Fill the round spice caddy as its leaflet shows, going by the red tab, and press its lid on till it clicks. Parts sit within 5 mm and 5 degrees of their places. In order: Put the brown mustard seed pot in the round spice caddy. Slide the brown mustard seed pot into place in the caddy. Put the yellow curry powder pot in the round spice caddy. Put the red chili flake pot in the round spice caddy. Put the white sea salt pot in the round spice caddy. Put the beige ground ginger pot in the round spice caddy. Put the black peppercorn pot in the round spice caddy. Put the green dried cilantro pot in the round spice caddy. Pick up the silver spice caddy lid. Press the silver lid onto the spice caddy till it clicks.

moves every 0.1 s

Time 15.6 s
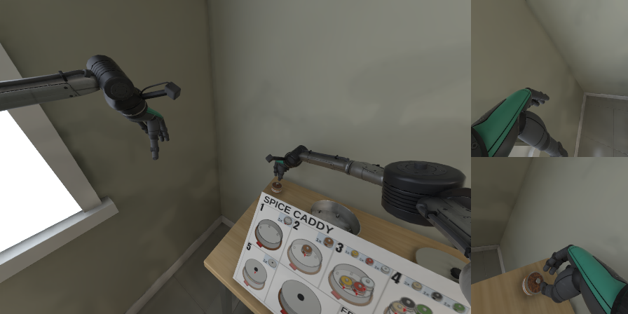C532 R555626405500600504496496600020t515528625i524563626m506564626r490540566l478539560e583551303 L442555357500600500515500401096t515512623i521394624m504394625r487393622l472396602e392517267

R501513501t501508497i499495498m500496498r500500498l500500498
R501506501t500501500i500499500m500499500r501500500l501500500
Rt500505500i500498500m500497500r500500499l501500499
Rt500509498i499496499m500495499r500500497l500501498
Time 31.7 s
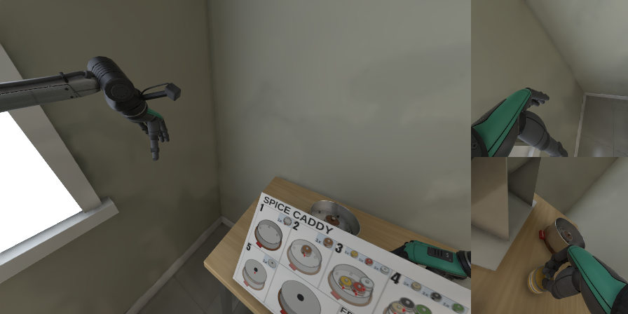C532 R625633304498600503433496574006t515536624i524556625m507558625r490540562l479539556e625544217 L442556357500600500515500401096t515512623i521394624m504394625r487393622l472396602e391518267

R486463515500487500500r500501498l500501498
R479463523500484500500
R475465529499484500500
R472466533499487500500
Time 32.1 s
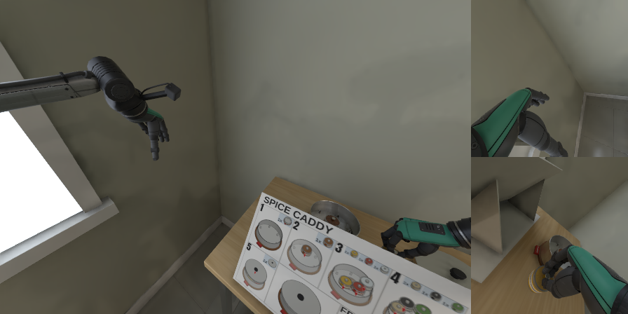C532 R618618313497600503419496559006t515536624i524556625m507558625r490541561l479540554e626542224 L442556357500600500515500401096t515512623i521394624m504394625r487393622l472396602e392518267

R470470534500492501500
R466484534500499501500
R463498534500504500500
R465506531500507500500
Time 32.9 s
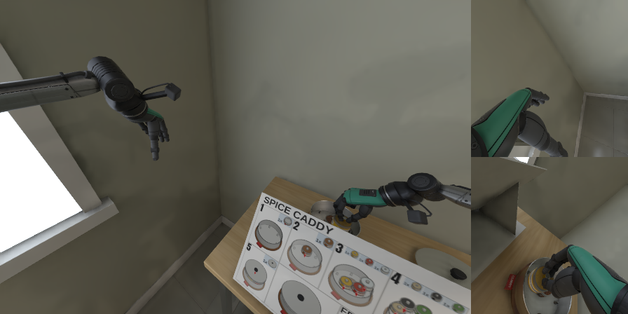C532 R594614336497600502421496561006t515536624i524556625m507558625r490541561l479540554e627541245 L442556357500600500515500401096t515512623i521394624m504394625r487393622l472396602e392517267

R497502502
hold
hold
hold
R500503500
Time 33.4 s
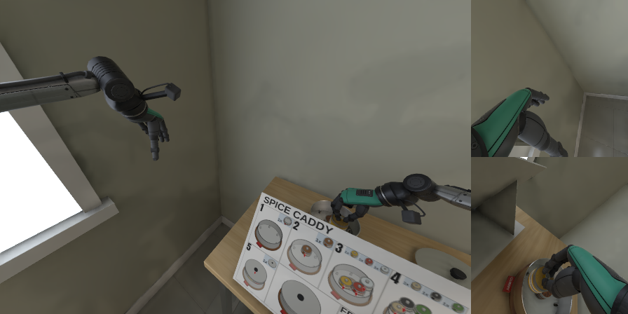C532 R593615337497600503421496562006t515536624i524556625m507558625r490541561l479540554e627541245 L442556357500600500515500401096t515512623i521394624m504394625r487393622l472396602e392518267

R501506500
R500508499499500500500
R499509498499500499500
R499509498
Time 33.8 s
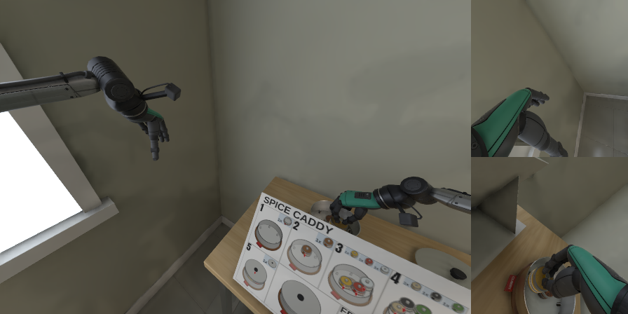C532 R593618337497600502421497562006t515536624i524556625m507558625r490541561l479540554e627541247 L442556357500600500515500401096t515512623i521394624m504394625r487393622l472396602e392518267

R500509498
R500511498
R500513499
R500514500
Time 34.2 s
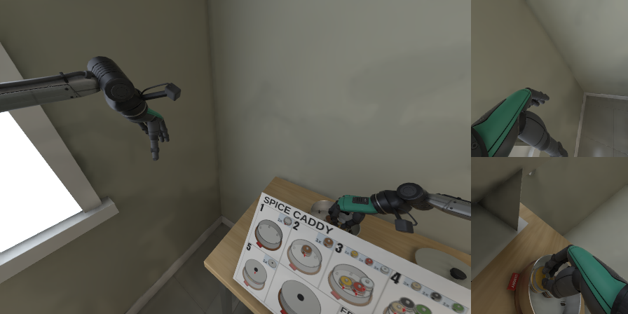C532 R593623336498600502421497562006t515536624i524556625m507558625r490541561l479540554e627541248 L442556357500600500515500401096t515512623i521394624m504394625r487393622l472396602e392518267

R500515501
R500515501
R500515500
R499512500
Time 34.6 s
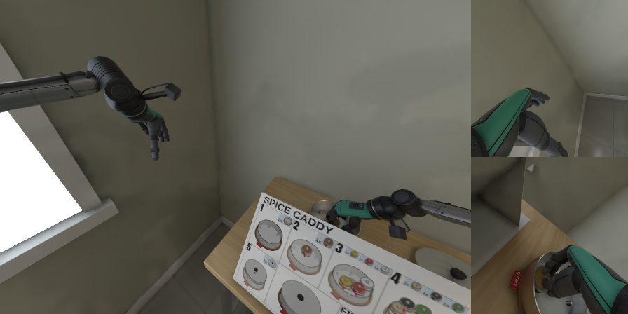C532 R593630336498600501421497562006t515536624i524556625m507558625r490541561l479540554e626542251 L442556357500600500515500401096t515512623i521394624m504394625r487393622l472396602e392518267

R500509500
R500505499
hold
R500501499
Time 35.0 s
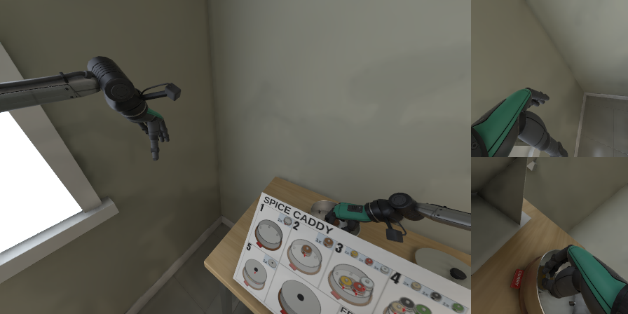C532 R593632336498600502421497562006t515537624i524556625m507558625r490541560l479540554e626542252 L442556357500600500515500401096t515512623i521394624m504394625r487393622l472396602e392518267

hold
Rt501504499r500500499
Rt500501500i500499500m500499500r500500499
Rt500499500i500501500m500501500r500500501
Rt500498500i500501500m500502500r500500501
Rt500497500i500502500m500502500
Ri500502500m500502500
Rt500497500i500502500
Rm500499500
R500499499t500497501m500499500
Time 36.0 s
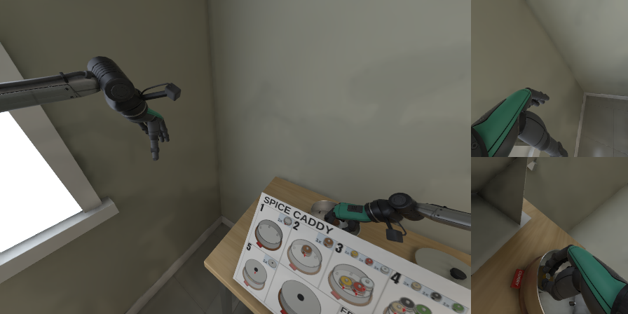C532 R593632336498600502421497562011t515535624i524560625m507560625r490541561l479540554e626542252 L442556357500600500515500401096t515512623i521394624m504394625r487393622l472396602e392518267

R500489499t500497501
R503478498500501500500
R515474491500505500500i500501500l500500501e503499473
R529479481500509501500t500501500r500500502l500499502e504500463
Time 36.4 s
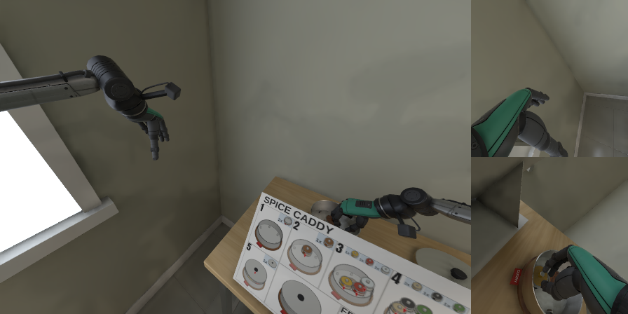C532 R597623333498600502424497565013t515532625i524560625m507560625r490541561l479540555e627541246 L442555357500600500515500401096t515512623i521394624m504394625r487393622l472396602e392517266

R539487474500512501500m500501500r500499503l500499503e502500458
R544493471500513500500r500499503
R546498470500515500500l500500502
R546500470500517500500r500500502l500500502
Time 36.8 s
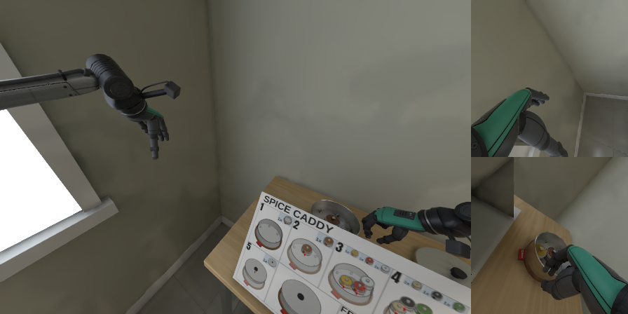C532 R615621321498600503440497580013t515533625i524561625m507561625r491540564l478539558e627540229 L442555357500600500515500401096t515512623i521394624m504394625r487393622l472396602e392517267

R545500471500518500500
R544499472500518500500
R542499472499518500500
R541500473499518500500
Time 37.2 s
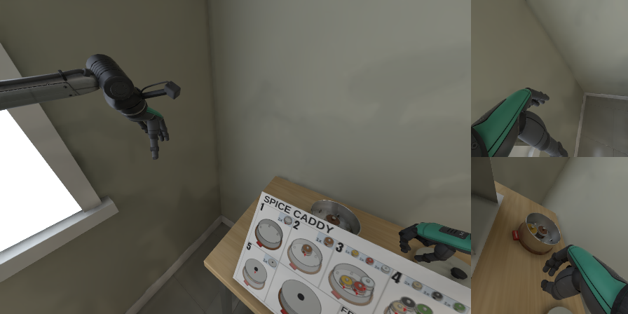C532 R634620309499600503463497593013t515533625i524561625m507561625r491540566l478539559e624538215 L442555357500600500515500401096t515512623i521394624m504394625r487393622l472396602e392517267

R538500472500518500500
R534501470500518500500
R524503465500518500500
R511506460500518500500
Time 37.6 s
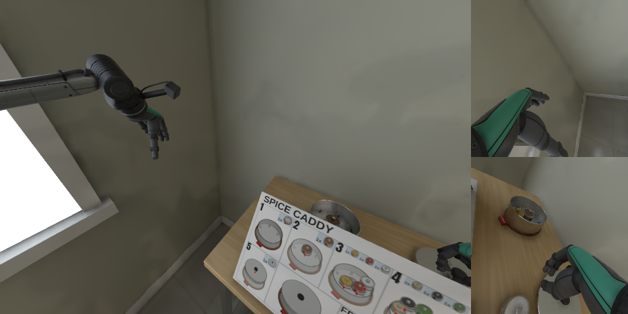C532 R646621295499600503489497599013t515533625i524561625m507561625r491540566l478539559e620536205 L442555357500600500515500401096t515512623i521394624m504394625r487393622l472396602e392517267

R493508458500519500500
R479509459500518500500
R471510460500518500500
R470511461500517500500
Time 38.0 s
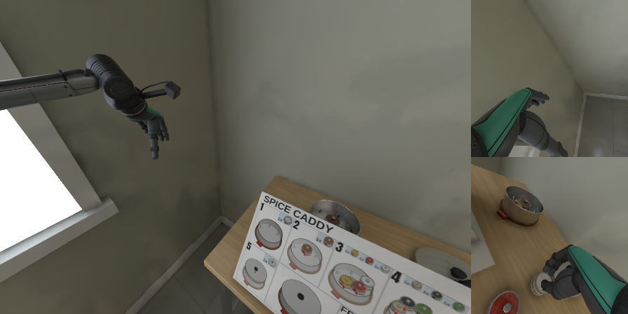C532 R638625278501600504516496599013t515533625i524561625m507561625r491540566l478539559e613525195 L442555357500600500515500401096t515512623i521394624m504394625r487393622l472396602e392517267

R473510464500514500500
R477509469500511500500
R483509476500508501500
R489508483500505501500
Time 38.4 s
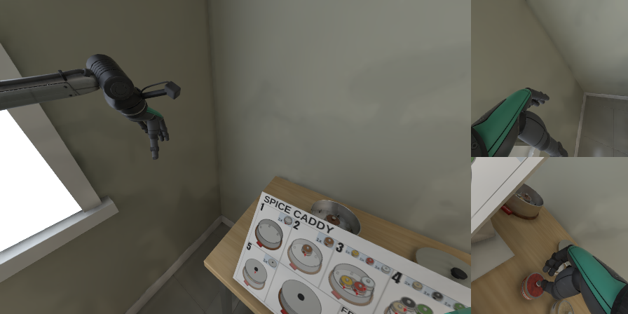C532 R629629266501600504531496595013t515533625i524561625m507561625r491540566l478539559e609512196 L442555357500600500515500401096t515512623i521394624m504394625r487393622l472396602e392517267

R494505491500503500500
Re504495509
R499501500
hold
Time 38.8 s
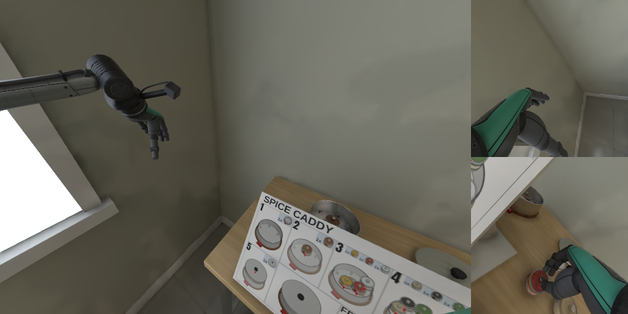C532 R628630264501600504533496594013t515533625i524561625m507561625r491540566l478539559e610511198 L442555357500600500515500401096t515512623i521394624m504394625r487393622l472396602e392517267

hold
hold
R500505499t500498500i500502500m500502501
R501510500e508505509
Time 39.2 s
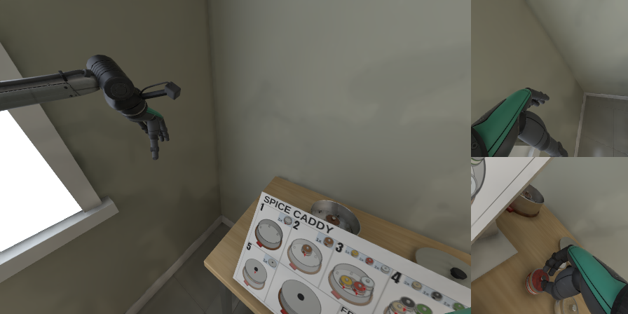C532 R628632264501600504532496595015t515532625i524562625m507562625r491540566l478539559e611512199 L442555357500600500515500401096t515512623i521394624m504394625r487393622l472396602e392517267

R501512501m500501500e510505513
R501511500e509504513
R500508500e507503511
R499505500e506501509
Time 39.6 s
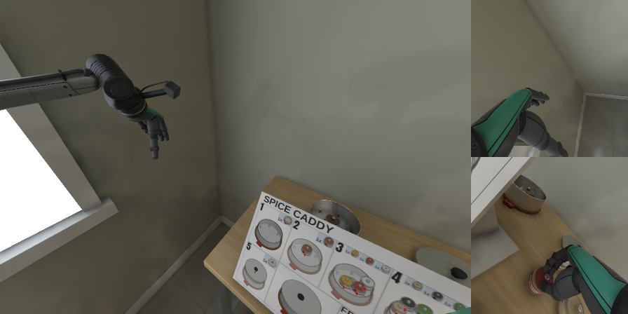C532 R628636264501600504532496594017t515531625i524563625m507562625r491540566l478539559e614513203 L442555357500600500515500401096t515512623i521394624m504394625r487393622l472396602e392517267

Re503500505
hold
hold
hold
Rt501503500i500497500m500497500
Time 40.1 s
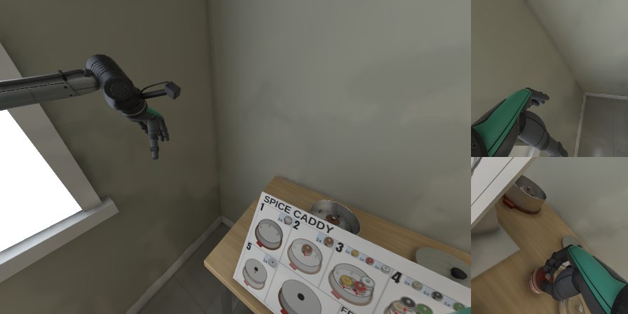C532 R628636264501600504532496594016t515532624i524563625m507562625r491540566l478539559e615513205 L442555357500600500515500401096t515512623i521394624m504394625r487393622l472396602e392517267

Rt500505500i500495500m500495500
Rt500505500i500494500m500495500
Rt500506500i500494500m500499500
Rt500505500i500494500
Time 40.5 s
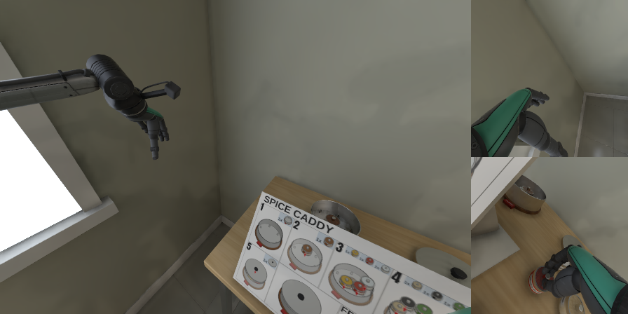C532 R628636264501600504532496594007t515536625i524556626m507559626r491540566l478539559e615513205 L442555357500600500515500401096t515512623i521394624m504394625r487393622l472396602e392517267

Rt500501500
Rt501505498i499498499m499496499
R501502500t501506497m499495498r499500498l501500498
R501500501t501508498i499498499m500494499r500500497
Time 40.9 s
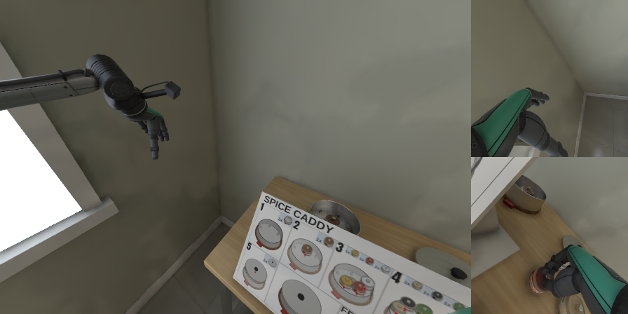C532 R628636264501600504532496595005t515537624i524555626m506558625r490540564l479539558e615513205 L442555357500600500515500401096t515512623i521394624m504394625r487393622l472396602e392517267

R500491502500498500500i499497499r500500497l501500497e497492502
R497481506500496500500t501506499r500500497e494483504
R492473517500492500500e494477509
R488470529500488500500t500507498r500501498l500501499e494480509
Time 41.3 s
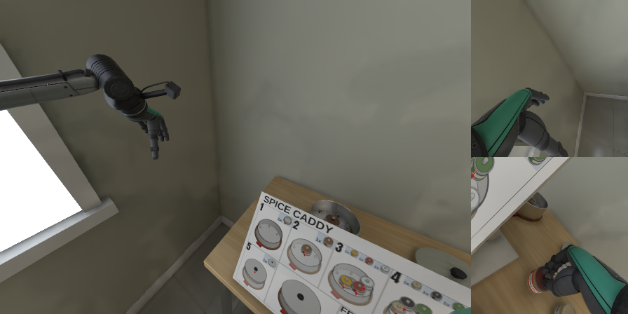C532 R626628270501600504524496597004t515537625i524555626m507558626r490540561l479539556e613507207 L442555357499600500515500401096t515512623i521394624m504394625r487393622l472396602e392517267

R484470537500485500500e496485509
R484472540500483500500e498485516
R486473539500482500500e499477534
R486476536500482500500e497472549
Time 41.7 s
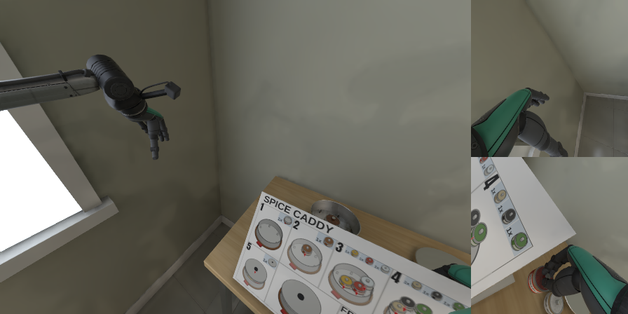C532 R620616286501600503499497600004t515537625i524555626m507558626r490541560l479540555e612499215 L442555357499600500515500401096t515512623i521394624m504394625r487393622l472396602e392517267

R485479533501482501500e493472554
R486481530501482501500e489477550
R487482528500481501500e487482544
R489482526500481501500e487486537
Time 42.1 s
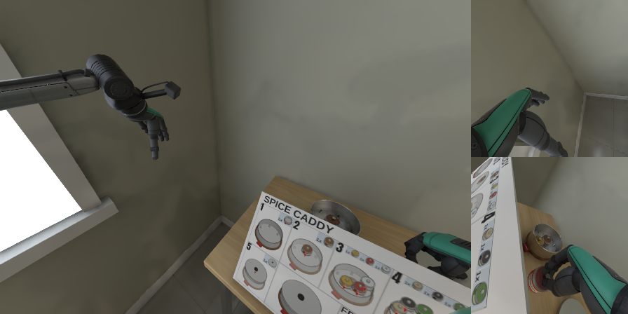C532 R614608298499600503472497596004t515537625i524555626m507558626r490541560l479540555e608488236 L442555357499600500515500401096t515512623i521394624m504394625r487393622l472396602e392517267

R491483524501482500500e488489532
R491484524501482500500e490493528
R491485524500481500500e493497521
R491487524500481501500e498502515
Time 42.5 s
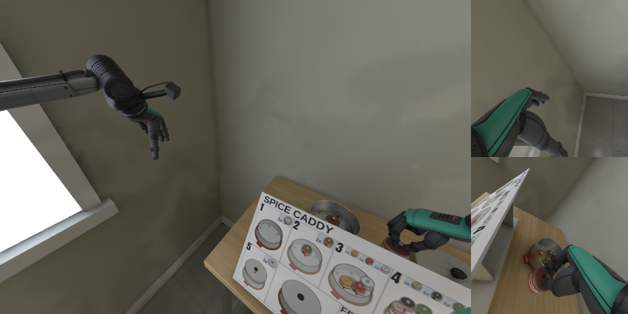C532 R610602309498600503446497584004t515537625i524555626m507558626r490541560l479540555e603485248 L442555357500600500515500401096t515512623i521394624m504394625r487393622l472396602e392517267

R492489524500482501500e502506513
R494493525500482500500e505509514
R496501525501482500500
R498508525501482500500
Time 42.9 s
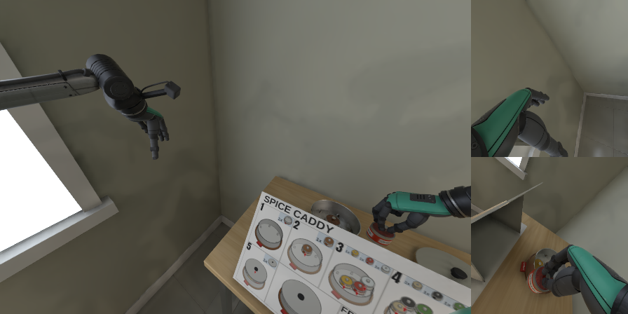C532 R607600319497600502426496567004t515537625i524555626m507558626r490541560l479540555e605489255 L442555357500600500515500401096t515512623i521394624m504394625r487393622l472396602e392517267

R499511526500482500500
R499511527500481500500
R498512527501482500500
R498513527501483500500
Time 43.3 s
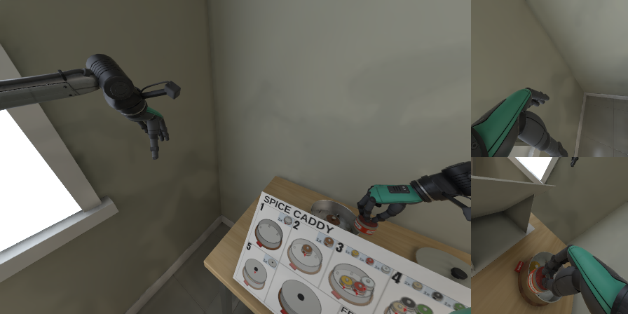C532 R607606331497600501411496544004t515537625i524555626m507558626r490541560l479540555e608499267 L442555357500600500515500401096t515512623i521394624m504394625r487393622l472396602e392517267

R498515525501484500500
R499516521500486500500
R500516514500490500500
R500515508501493500500t499506498m499495497l500500499
